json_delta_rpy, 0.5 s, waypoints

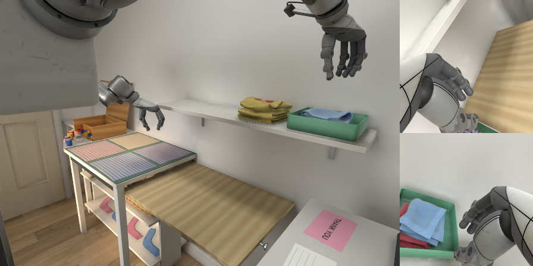R 634 -391 1287, 18 0 -98, 91 -38 17, 31, tips 15 27 134, 25 74 135, 6 74 135, -11 75 131. L 532 304 1012, 18 0 -98, -76 64 -13, 31, tips 15 -27 135, 25 -74 135, 7 -74 135, -11 -75 132. Base. Camera -69 -563 1299, 70 66 -29, 69 -72 2

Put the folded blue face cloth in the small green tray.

{"right": {"position": {"x": 29.4, "y": 13.9, "z": -25.9}, "grip": 0.23, "thumb": {"thumb_x": 0.5, "thumb_y": 6.5, "thumb_z": -1.0}, "index": {"index_x": -0.5, "index_y": -2.6, "index_z": -0.5}, "middle": {"middle_x": 0.0, "middle_y": -1.5, "middle_z": 0.0}, "ring": {"ring_x": 0.0, "ring_y": -2.0, "ring_z": 0.0}}, "left": {"position": {"x": 0.1, "y": -0.2, "z": 0.0}, "rotation": {"roll": -0.1, "pitch": -0.1, "yaw": -0.2}, "thumb": {"thumb_x": -0.3, "thumb_y": -0.5, "thumb_z": 0.0}, "index": {"index_x": 0.0, "index_y": 0.4, "index_z": 0.0}, "middle": {"middle_x": 0.0, "middle_y": 0.4, "middle_z": 0.0}}, "base": {"forward": -0.1, "left": 0.0, "turn_left": 0.0}}
